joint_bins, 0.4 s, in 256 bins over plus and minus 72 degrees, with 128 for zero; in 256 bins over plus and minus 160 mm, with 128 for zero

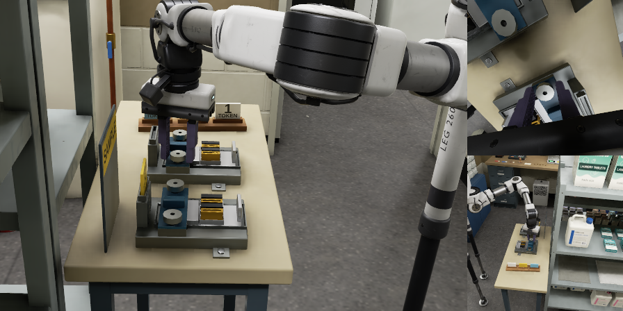R joints -23 105 94 114 78 80 -145, 619 -250 55, 0 -1 -100, 84 -55 1, 33. Torso joints 621. Base. Camera 892 637 511, -35 -83 -44, -93 37 5

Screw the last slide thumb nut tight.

128 128 128 128 128 128 124 41 128 128 128 128
